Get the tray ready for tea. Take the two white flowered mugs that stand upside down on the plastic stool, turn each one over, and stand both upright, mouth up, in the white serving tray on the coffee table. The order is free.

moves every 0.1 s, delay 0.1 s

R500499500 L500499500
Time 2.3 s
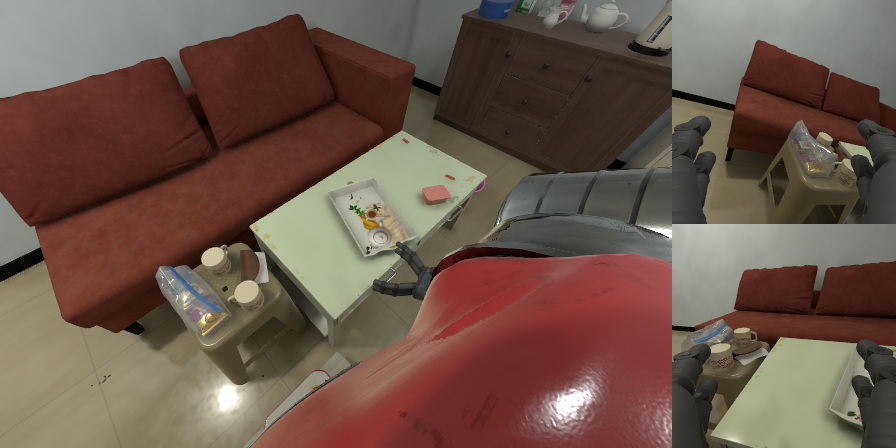C552 R538675347416507554554499584126t518426647i518574647m482574647r482426647e608595291 L378657212453507588582466546126t518574647i518426647m482426647r482574647e427583122

R498497502 L502499506499501500500t500496500i500504500m500504500r500496500
R495494505499499502500 L504498514497501500500t500493500i500508500m500508500r500492500
R490490510498498503500 L508497527494503500500t500490500i500510500m500510500r500490500
R486487514497497504500 L511497537491505500500t500490500i500510500m500510500r500490500
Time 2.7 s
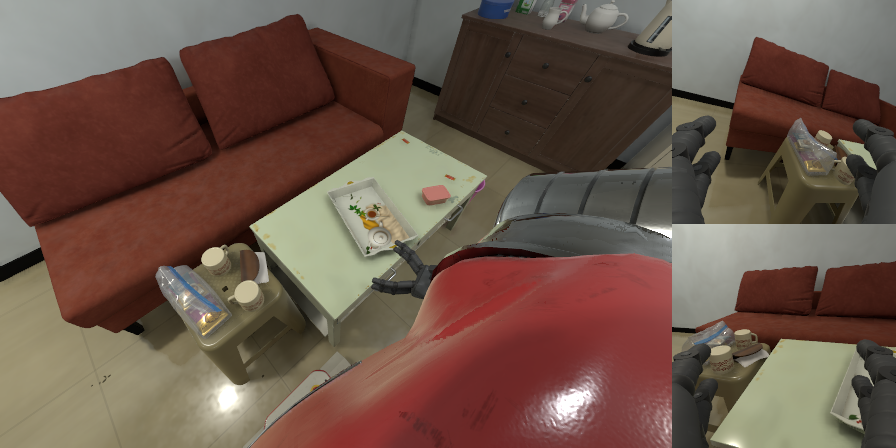C552 R536673349415506553553502585126t518426647i518574647m482574647r482426647e608595292 L380657217455511588583468546117t518567647i518434647m482434647r482566647e427583122

R483483518496497505500 L514497546489507500500t500497501i500506502m500506502r500494502
R481481520496496506500 L515497552488509500500t500504500i500500499m500500499r500500499
R480481520496496506500 L517497556488512500500t500502499i500501499m500501499r500499499
R478480521496496507500 L517497557488514500500t500497499i500501499m500501499r500499499
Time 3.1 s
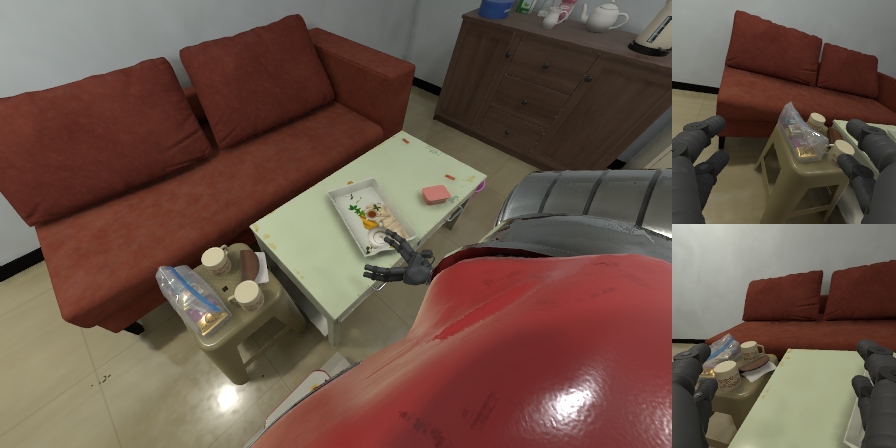C552 R528666357412502548548510587126t518426647i518574647m482574647r482426647e607593299 L386656238466525591588475540110t518565647i518439647m482439647r482561647e426588126

R479480520495496507500 L516497555488515500500t500496500
R479480521495496506500 L516496555488516501500t500490501i500513501m500513501r500487501
R480480521496496506500 L515496554488517501500t500498500i500501500m500501500r500499500
R480481520496497506500 L514497552489518501500i500498500m500498500r500502500
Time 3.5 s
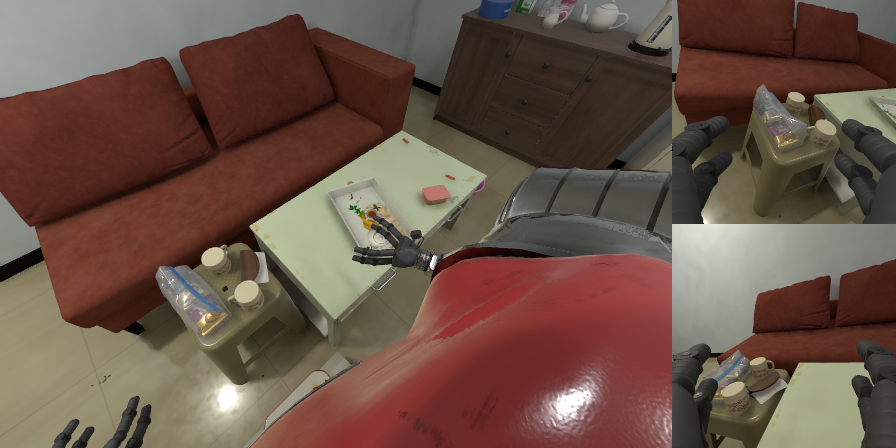C552 R519658365410497543542520589126t518426647i518574647m482574647r482426647e605592307 L393656261485539591595482524095t518557647i518446647m482446647r482554647e418595136

R480481519496497506500 L513498548490518502500
R479480520496496506500 L512498547490518503500e459503542
R479480521496496507500 L513498546490519503500e466506545
R480481521496496506500 L514497546491519503500
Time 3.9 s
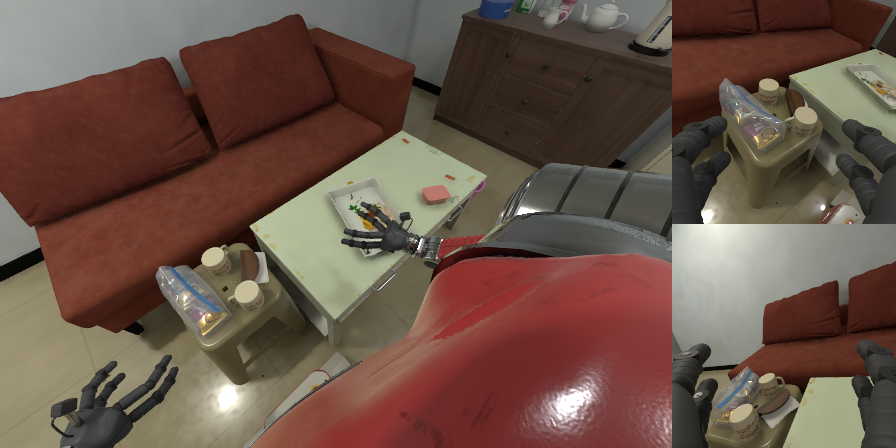C552 R511651373408491539535529589126t518426647i518574647m482574647r482426647e601592313 L399656280506551586599487501103t518560647i518441647m482441647r482559647e403598153

R480481520496496506500 L513497545492519504500
R479480521496496506500 L512496545492519505500
R479481520495496507500 L512496544492518505500
R479480521496496507500 L512496545492518506500
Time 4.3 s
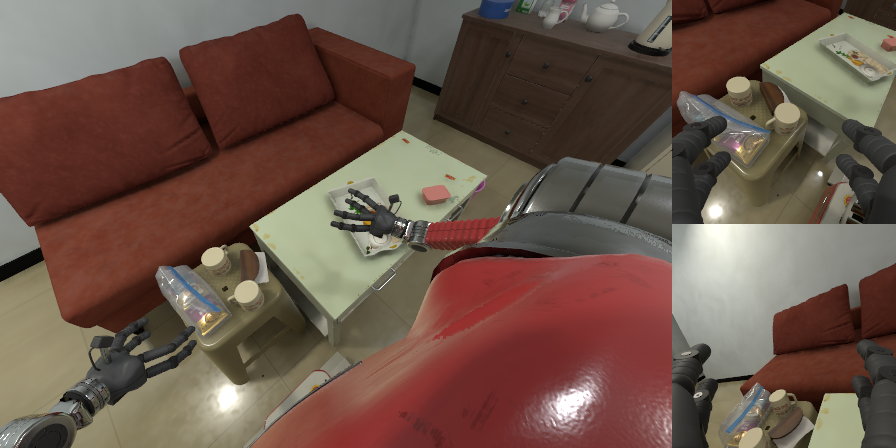C552 R503643381407485535527537589126t518426647i518574647m482574647r482426647e596592320 L405655298523562575597493476103t518560647i518441647m482441647r482559647e393599174

R479480520496496506500 L512497544492518506500
R479480520496496506500 L512497543492518506500
R480480520495496506500 L513497542492518507500
R480480520495496506500 L513497542492518508500
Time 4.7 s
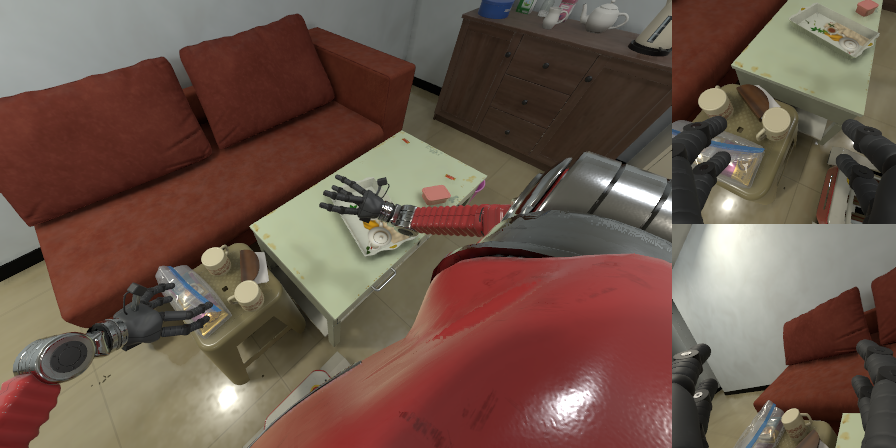C552 R494635390407479530518545588126t518426647i518574647m482574647r482426647e590593326 L410655316535572560588497453103t518560647i518441647m482441647r482559647e391599199

R479480521496497506500 L513497542492518508500
R479480521496497507500 L512497543492517508500
R481482518496497506500 L511497539493515508500
R484483516496497505500 L511496534494514507500
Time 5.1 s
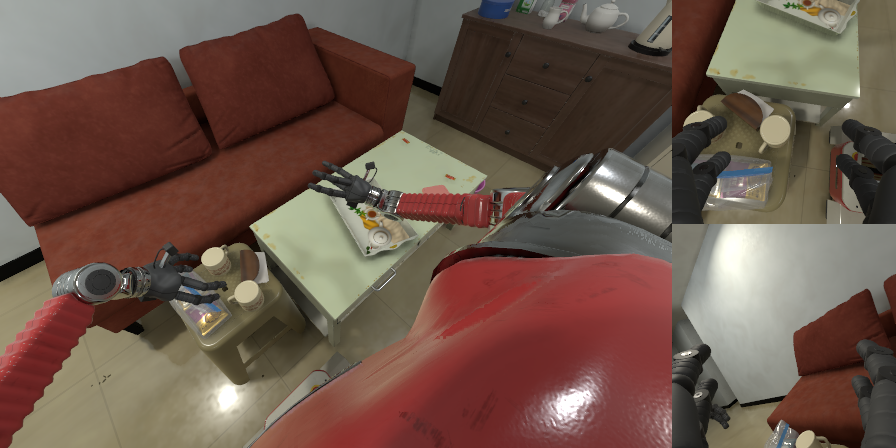C552 R485627398408472527510551585126t518426647i518574647m482574647r482426647e581594331 L416654333539582543574500433103t518560647i518441647m482441647r482559647e394594226

R487487512497497504500 L509497526495511506500
R491490509498498503500 L506497519496507505500
R495494505 L503499511497504503500
R498496501 L502498504
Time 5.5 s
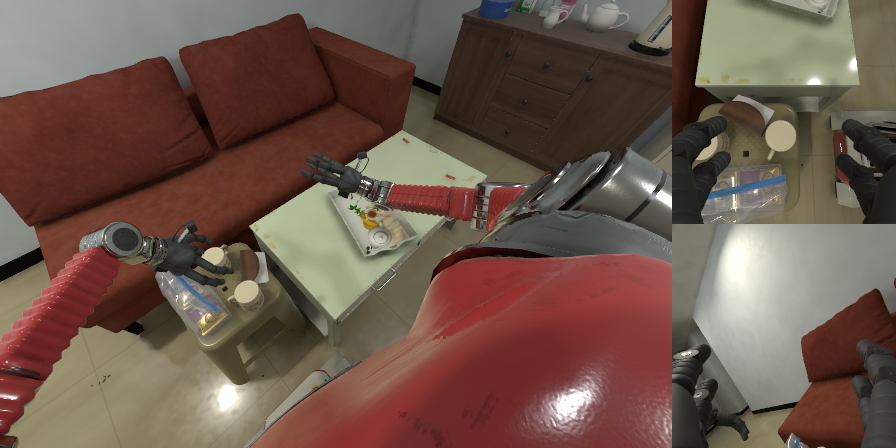C552 R481624402408469526505554584126t518426647i518574647m482574647r482426647e577594334 L418654341538586533565500424103t518560647i518441647m482441647r482559647e400589241

hold
hold
hold
hold
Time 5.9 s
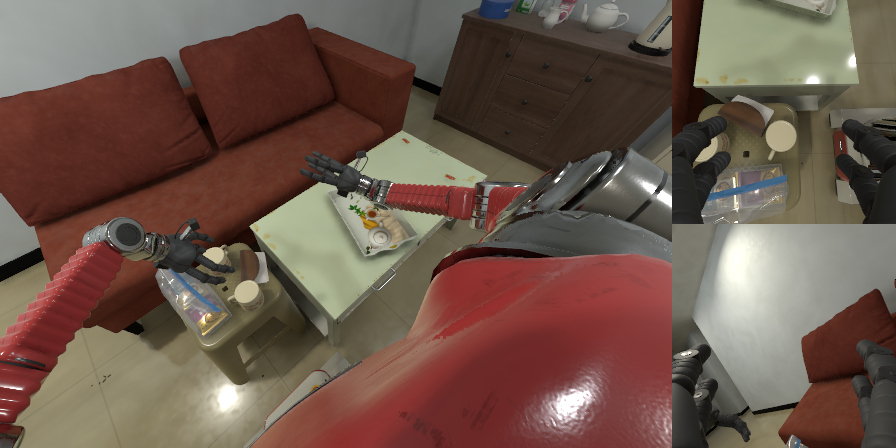C552 R481623402408469526505554584126t518426647i518574647m482574647r482426647e577594334 L418654341538587532565500424103t518560647i518441647m482441647r482559647e400588241

hold
R501497499 L500497499
hold
hold
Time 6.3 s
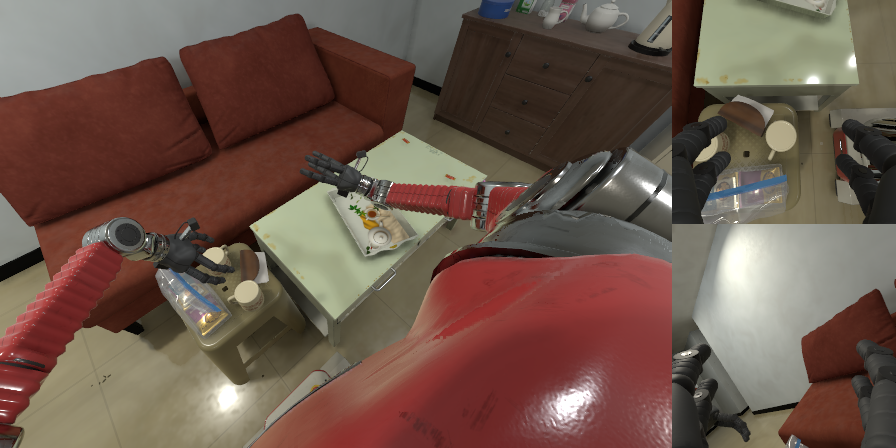C552 R481623402408469526505554584126t518426647i518574647m482574647r482426647e577594334 L418654341538586532565500424103t518560647i518441647m482441647r482559647e400588241

hold
hold
L501498500
R501498500
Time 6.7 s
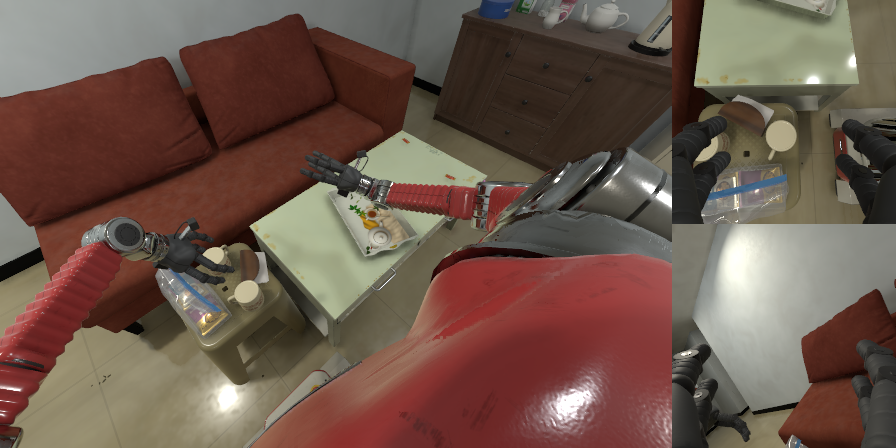C552 R481623402408469526505554584126t518426647i518574647m482574647r482426647e577594334 L418654341538586532565500424103t518560647i518441647m482441647r482559647e400588241

Re502503500 Le495502499
Re505505501 Le493505498
R500498499e506506501 Le493508498
Re507505502 Le494509498
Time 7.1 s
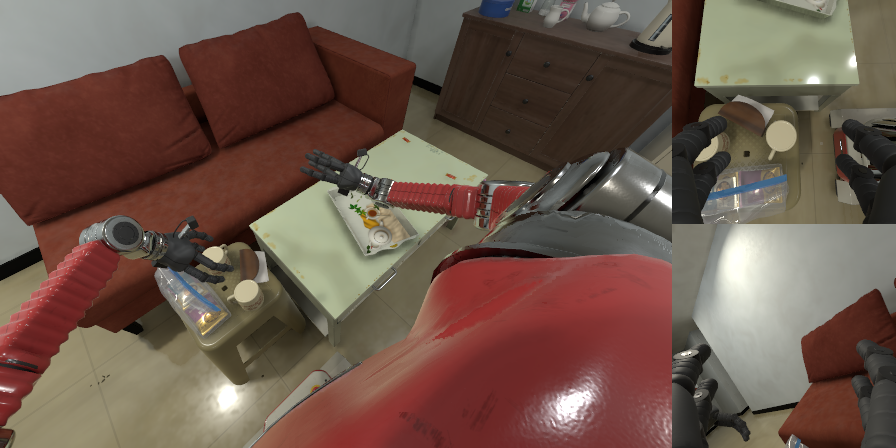C552 R482620402408469526505554584126t518426647i518574647m482574647r482426647e579592334 L419651341538586532565500424103t518560647i518441647m482441647r482559647e398587240

Re508506502 L500497499e493510498
Re508507502 Le492511498
Re509508503 Le492512498
Re509509503 Le492514499
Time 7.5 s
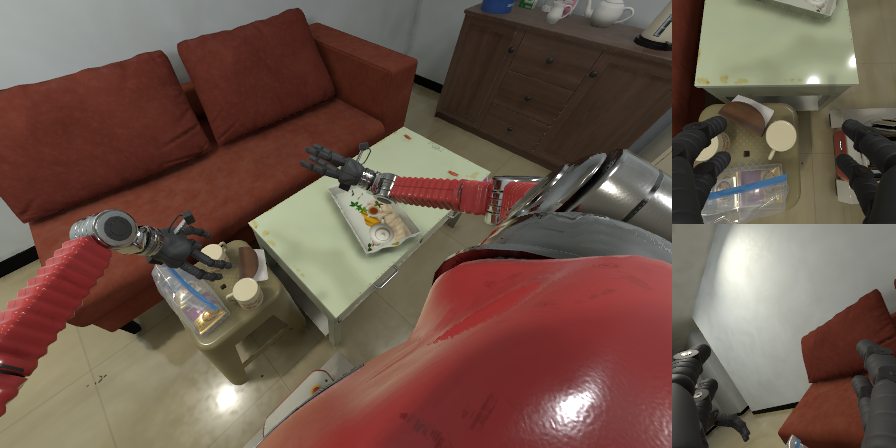C552 R482614401408469526505554584126t518426647i518574647m482574647r482426647e584589334 L419645340538586533565500424103t518560647i518441647m482441647r482559647e396586239

Re510509503 Le491515499
Re510509504 Le490516499
Re510509504 Le490516500
Re510509504 L501498500e491517500
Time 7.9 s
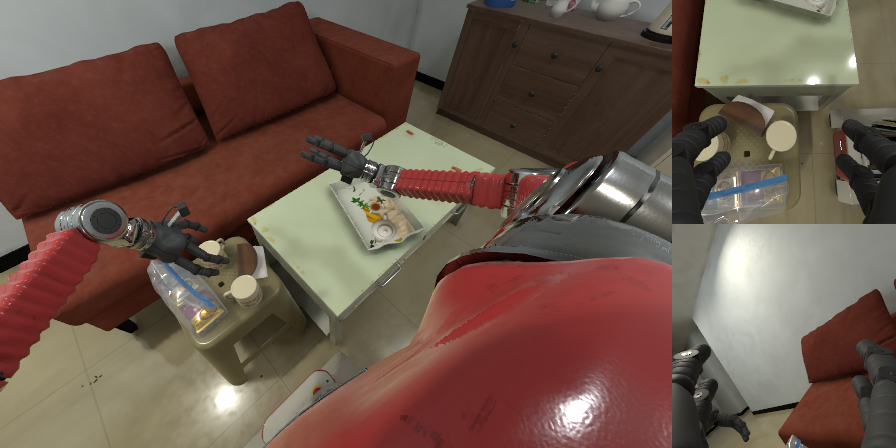C552 R484606400408469526505554584126t518426647i518574647m482574647r482426647e589584334 L421636338538587532565500424103t518560647i518441647m482441647r482559647e394583237

R501497499e509509504 Le491516501
Re509509504 Le491517501
Re508509504 Le491516501
Re507508504 Le491516502
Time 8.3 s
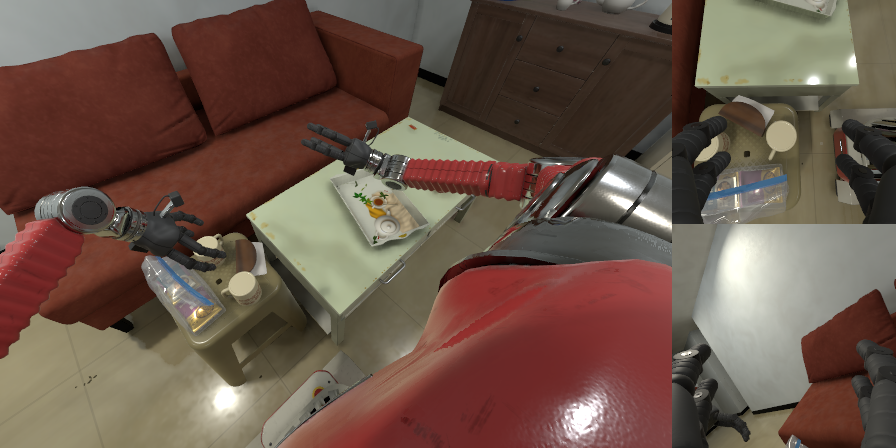C552 R485596398408469526505554584126t518426647i518574647m482574647r482426647e595578334 L423627337538586533565500424103t518560647i518441647m482441647r482559647e392581236

Re506508504 Le491516502
Re506507505 Le492516502
Re505506505 Le492516503
Re505506505 Le492516503
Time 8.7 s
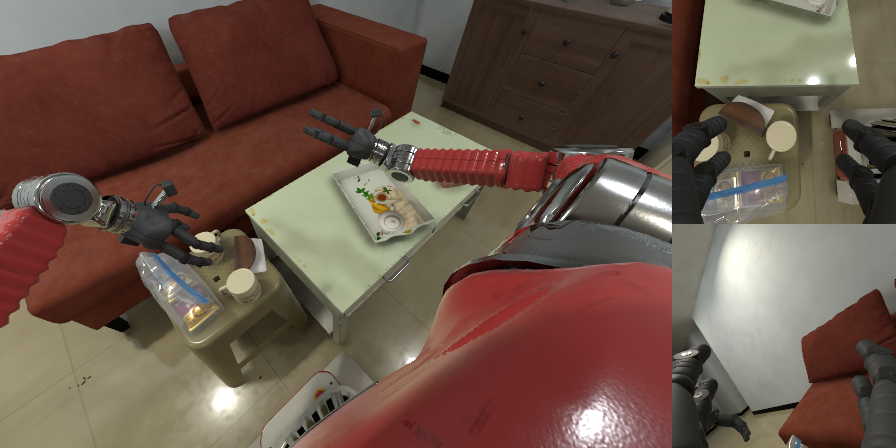C552 R487587396408469526505554584126t518426647i518574647m482574647r482426647e600572333 L424618334538586533565500424103t518560647i518441647m482441647r482559647e390578235

Re505505505 Le492516504
Re504504506 Le492516504
Re504503506 Le492516504
R500499500e503502506 Le492516505
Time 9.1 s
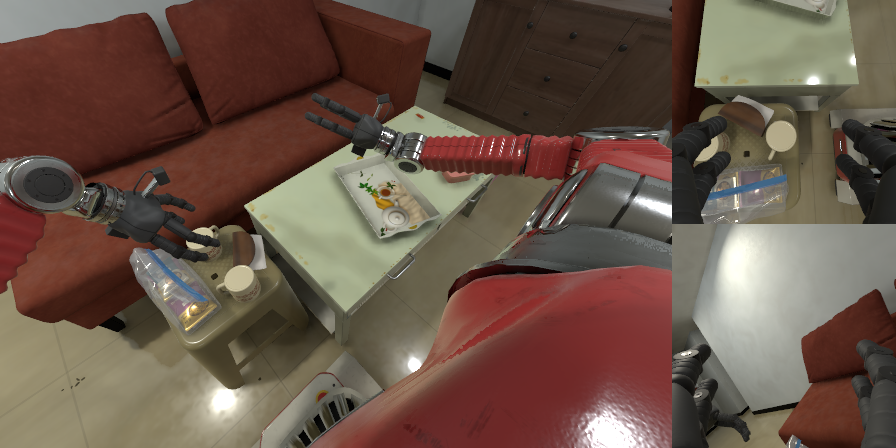C552 R490577393408469526505554584126t518426647i518574647m482574647r482426647e605563333 L427608332538586533565500424103t518560647i518441647m482441647r482559647e389575234

Re502500506 L500499499e493514504
R501499499e501498506 Le494512504
Re501496505 Le496510503
Re500496505 Le497509503
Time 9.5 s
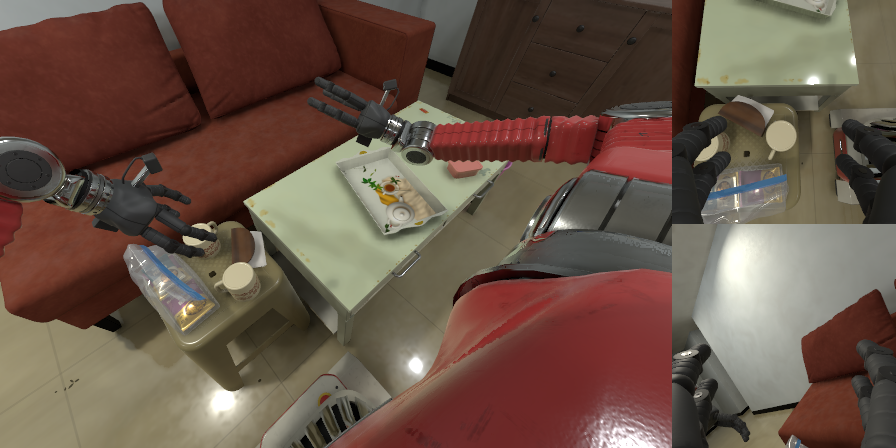C552 R492570391408469526505554584126t518426647i518574647m482574647r482426647e608554333 L429601330538587532565500424103t518560647i518441647m482441647r482559647e389573234

Re499496504 L500499500e497507502
Re499497504 L501501500e498506502
R500499499e499498503 Le498504501
Re499498502
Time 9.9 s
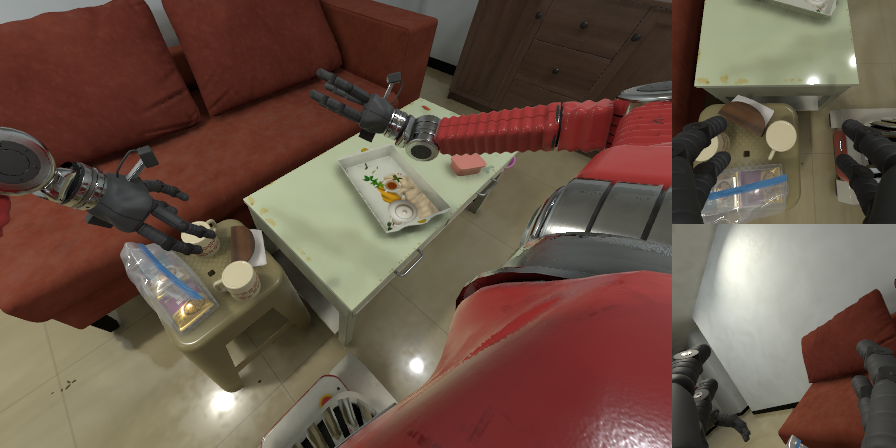C552 R492567390408469526505554584126t518426647i518574647m482574647r482426647e608549334 L430597329538586532565500424103t518560647i518441647m482441647r482559647e389571234

hold
L500499499
hold
hold
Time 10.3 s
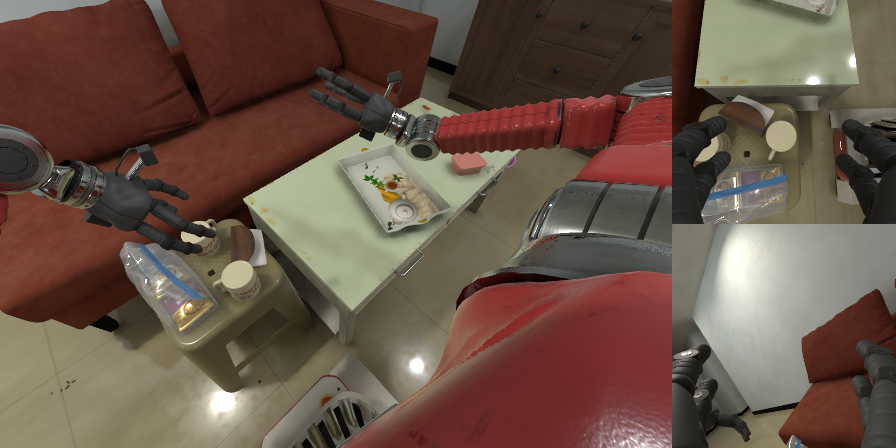C552 R492566390408469526505554584126t518426647i518574647m482574647r482426647e608549334 L430597329538586532565500424103t518560647i518441647m482441647r482559647e388571234

hold
R501500500 L501500499
R501504500e499506500 L501504500e502510500
R501510500e499511501 L500510500e503519502
